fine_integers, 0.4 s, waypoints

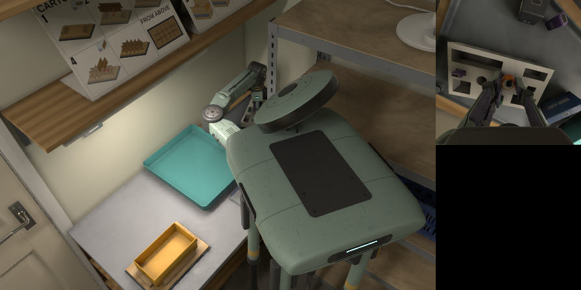R 780 -152 58, 0 0 -100, -92 40 0, 25. Base. Camera -563 380 1300, 68 -15 -71, -30 -95 -9
77978,-15172,5803,-17248,26246,-1,2523,0,0,0

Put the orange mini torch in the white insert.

77984,-15175,5618,-17249,26245,-5,4023,-8,-3,0
